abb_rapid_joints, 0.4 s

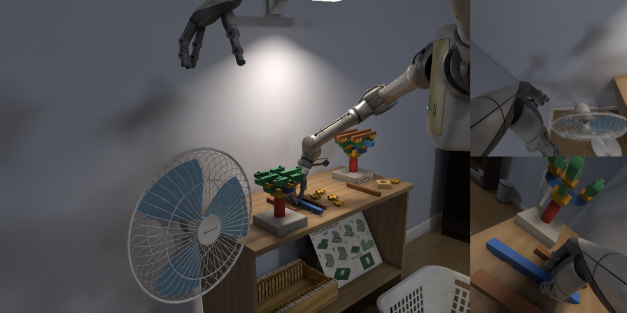R joints 31 63 -60 79 111 -33 -63, 560 -437 28, 0 0 -100, 56 83 0, 13, tips 16 35 134, 26 63 135, 6 64 135, -11 44 67. L joints -49 136 70 116 92 -63 63, 600 269 629, 0 0 -100, -100 0 0, 104, tips 9 10 133, 25 -112 135, 6 -113 135, -11 -113 131. Torso joints 887. Base. Camera 272 1029 629, 35 -90 -26, -94 -35 -5
T_ROB_R: MoveAbsJ [30.7,63.2,-60.4,78.6,110.7,-33.4,-62.6], vmax, fine, tool0;
T_ROB_R: g_MoveTo 12.7;
T_ROB_R: Set_thumb [16.0,34.7,134.0];
T_ROB_R: Set_index [25.6,63.4,135.4];
T_ROB_R: Set_middle [6.4,63.9,134.8];
T_ROB_R: Set_ring [-10.9,43.7,67.0];
T_ROB_L: MoveAbsJ [-49.1,136.2,70.5,115.8,92.0,-62.9,63.0], vmax, fine, tool0;
T_ROB_L: g_MoveTo 103.7;
T_ROB_L: Set_thumb [8.8,9.9,133.1];
T_ROB_L: Set_index [24.9,-112.5,134.8];
T_ROB_L: Set_middle [6.5,-112.6,135.3];
T_ROB_L: Set_ring [-11.3,-113.3,131.3];
Set_torso [887.0];
Set_base [0.0,0.0,0.0];

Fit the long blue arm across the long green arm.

T_ROB_R: MoveAbsJ [32.1,66.2,-61.9,82.4,110.8,-32.7,-60.0], vmax, fine, tool0;
T_ROB_R: g_MoveTo 0.4;
T_ROB_R: Set_thumb [18.0,55.7,126.9];
T_ROB_R: Set_index [23.6,52.1,131.4];
T_ROB_R: Set_middle [5.9,55.9,131.4];
T_ROB_R: Set_ring [-10.9,44.8,62.0];
T_ROB_L: MoveAbsJ [-49.1,136.3,70.5,115.7,92.0,-62.9,63.0], vmax, fine, tool0;
